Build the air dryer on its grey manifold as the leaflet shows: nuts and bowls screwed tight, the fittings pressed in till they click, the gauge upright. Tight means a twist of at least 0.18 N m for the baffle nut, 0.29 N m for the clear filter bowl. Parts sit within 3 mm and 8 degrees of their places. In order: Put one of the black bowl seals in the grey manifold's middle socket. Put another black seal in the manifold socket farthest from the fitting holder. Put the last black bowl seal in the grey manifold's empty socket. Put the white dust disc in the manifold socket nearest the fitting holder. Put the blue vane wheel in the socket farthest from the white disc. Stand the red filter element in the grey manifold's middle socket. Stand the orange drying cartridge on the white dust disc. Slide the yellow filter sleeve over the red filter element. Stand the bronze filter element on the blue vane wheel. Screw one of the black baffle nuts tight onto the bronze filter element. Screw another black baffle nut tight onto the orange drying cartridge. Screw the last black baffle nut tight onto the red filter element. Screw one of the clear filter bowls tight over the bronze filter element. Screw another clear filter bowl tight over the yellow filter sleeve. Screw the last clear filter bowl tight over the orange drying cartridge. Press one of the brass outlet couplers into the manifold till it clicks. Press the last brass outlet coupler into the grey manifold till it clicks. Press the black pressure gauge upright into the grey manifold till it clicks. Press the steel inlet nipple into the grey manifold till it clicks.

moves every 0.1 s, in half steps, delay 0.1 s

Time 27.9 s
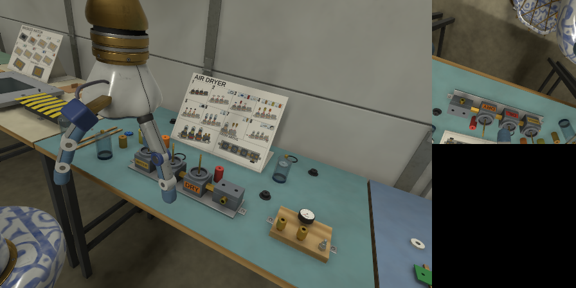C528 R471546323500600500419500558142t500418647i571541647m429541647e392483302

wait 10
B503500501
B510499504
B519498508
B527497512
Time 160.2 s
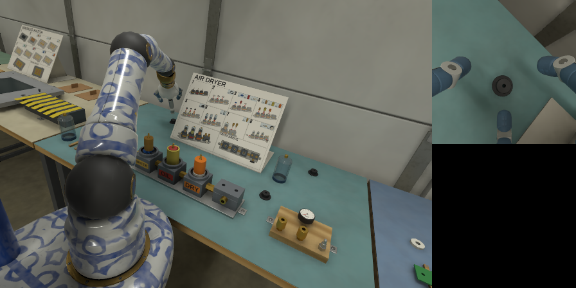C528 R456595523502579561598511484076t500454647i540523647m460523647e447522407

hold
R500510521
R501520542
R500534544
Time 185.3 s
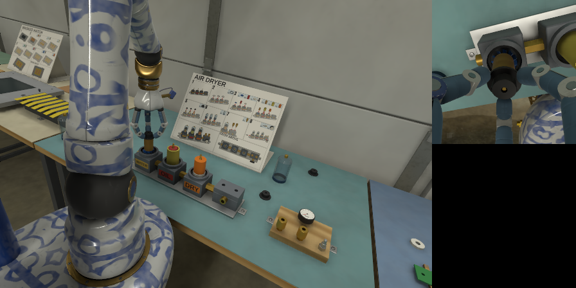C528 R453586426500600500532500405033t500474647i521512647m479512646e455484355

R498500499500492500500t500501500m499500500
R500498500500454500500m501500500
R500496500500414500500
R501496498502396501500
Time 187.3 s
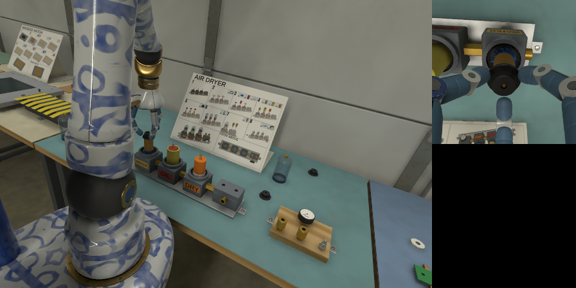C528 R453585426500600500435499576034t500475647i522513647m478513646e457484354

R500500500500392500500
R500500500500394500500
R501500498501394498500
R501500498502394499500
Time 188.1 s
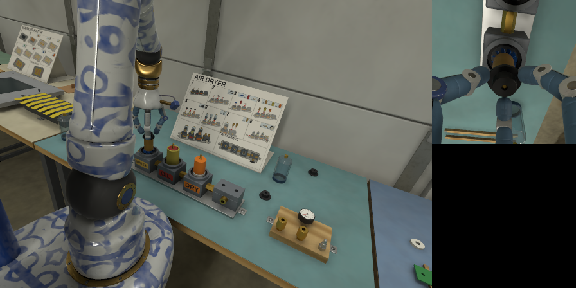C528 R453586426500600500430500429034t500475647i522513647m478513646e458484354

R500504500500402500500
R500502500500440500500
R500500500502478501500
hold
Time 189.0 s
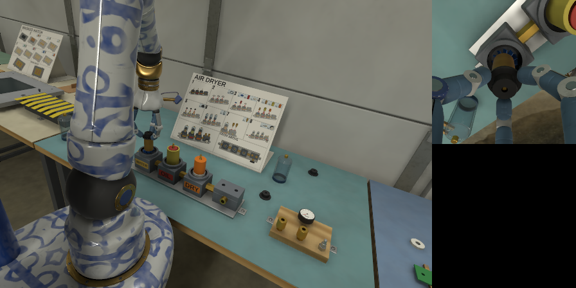C528 R453586426499600500480500402030t500477647i520512647m480512647e459484354

Rt500503499i495497498m504498499
Rt500505497i491495496m507496497
R500500500500508500500t500506497i490494496m508495496
R500502500500546500500t500507498i490494496m509495496
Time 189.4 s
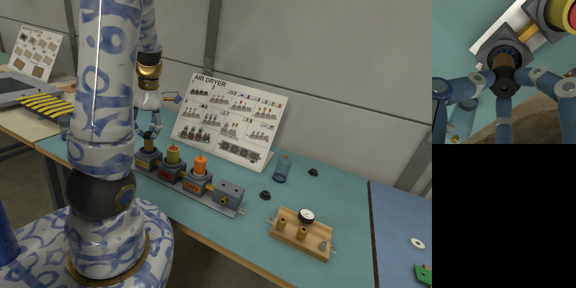C528 R453586426499600500480500402024t500481646i518510647m483510646e459484354

R500502500500588500500t500507497i489494495m510495495
R500502500500604500500t500508497i487494495m511494495
R500502500500608500500t500508496i486493494m512493494
R500502500500608500500t500509496i485492493m513493494
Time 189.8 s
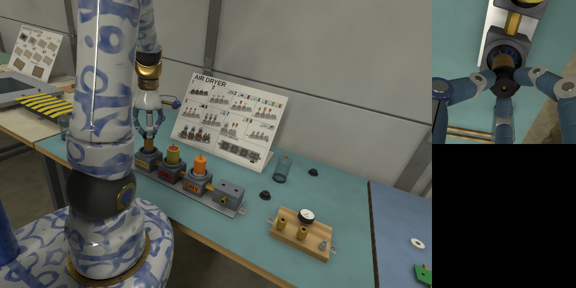C528 R453586425500600501425500434023t500482646i518510647m482510646e458484354

R499502502500610500500t500510496m514492493
R499502502500608500500t500511495i483491491m515492492
R499500502500608500500t500512495i482490491m516491492
R499500502500608500500t500513494i481490490m517491491
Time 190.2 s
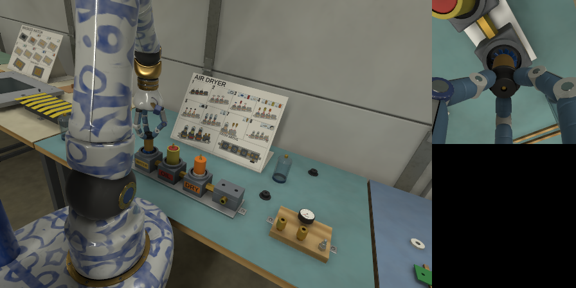C528 R453586425500600500401500511023t500482646i518510647m482510646e458484354

R499500502500608500500i480489489m518490490
R499500502500610500500t500514493i479489488m519490489
R499500502500608500500t500515492i478488487m520489488
R502500501500606500500
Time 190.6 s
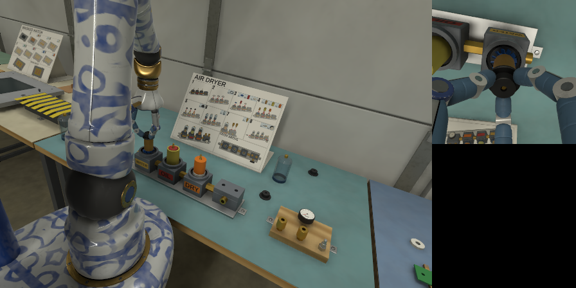C528 R453586425500600500441500581023t500482646i518509647m482509646e457484354

R502500501500608500500
R500500500500608500500
R502500501500608500500
R502500501500606500500
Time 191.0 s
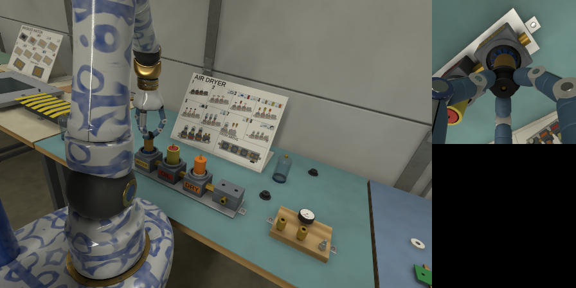C528 R453586426500600500519500598023t500482646i518509647m482509646e456484354

R502500501500608500500
R500500500500606500500
R500500500499606502500
R500500500499608502500
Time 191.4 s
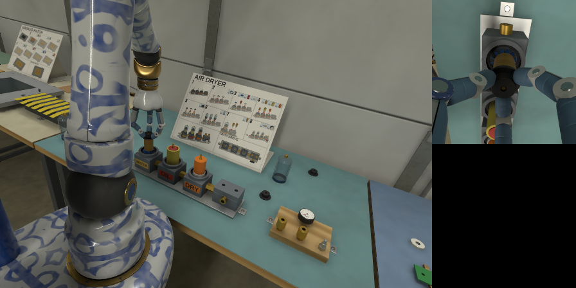C528 R453586426500600500585499552023t500482646i518510647m482509646e456484354

R500500500500608500500
R500500500500606500500
R500500500499608502500
R500500500499608502500
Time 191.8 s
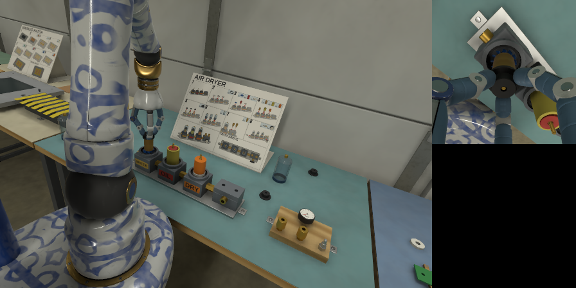C528 R453586426500600500596500472023t500482646i518510647m482509646e455484354

R500500500500606500500
R500500500500606500500
R500500500500600500500
R500500500500564500500
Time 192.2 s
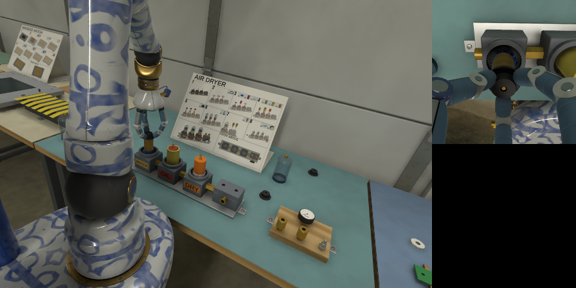C528 R453586426500600500545500411023t500482646i518510647m482509646e455484354

hold
Rt500513494i481490489m518491490
Rt500510496i484491492m515492493
hold
Rt500506497i489494494m511495495
Rt500499499i497499498m502500498
Rt500493501i503502500m497503500
Rt500493501i504503500m496503500
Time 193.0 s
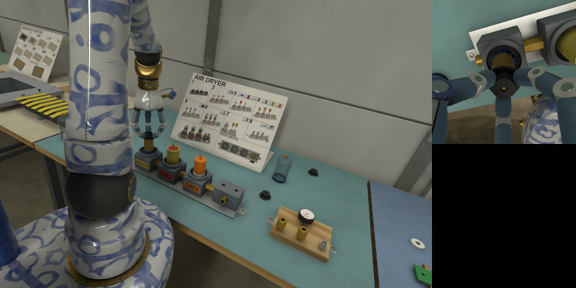C528 R453586426500600500529500404023t500482646i518510647m482509647e454484355

Rt500494501i505503500m495504501
Rt500498500i503502500m497502500
Rm499501500
R500500500500494500500
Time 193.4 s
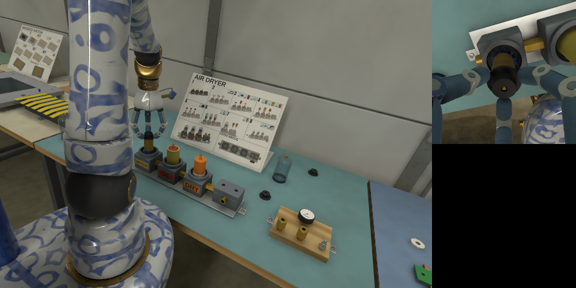C528 R453586426500600500529500404035t500475647i522513647m478513647e454484354

R500498500500456500500
R500498500500414500500
R500498500500396500500
R500498500500392500500
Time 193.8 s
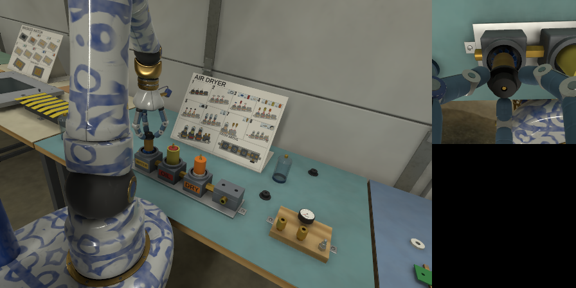C528 R453586426500600500559500419035t500475647i522513647m478513646e455484354

R500498500500394500500
R500500500500394500500
R502500501500394500500
R500500500500394500500
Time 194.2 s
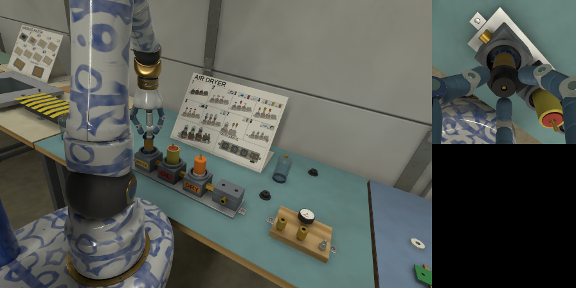C528 R453586426500600500599500489035t500475647i522513647m478513646e455484354

R500500500499394502500
R500500500499394502500
R502500501500394500500
R501498498500394500500
